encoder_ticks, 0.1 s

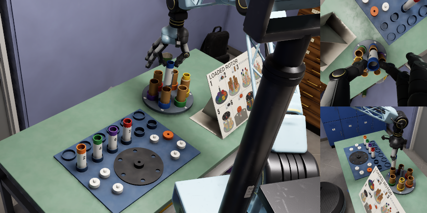R joints 11 52 24 72 -21 62 -64, 881 37 1120, -1 2 -100, 20 98 1, 27, tips 0 -27 176, 30 97 176, 0 23 178, -30 97 176. Torso joints 666. Camera -464 525 2007, 74 -26 -62, -25 -96 10
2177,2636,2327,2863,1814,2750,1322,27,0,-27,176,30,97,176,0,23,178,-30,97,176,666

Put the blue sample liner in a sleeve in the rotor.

2175,2640,2323,2870,1810,2734,1326,12,0,-14,172,30,97,176,0,1,170,-30,97,176,667
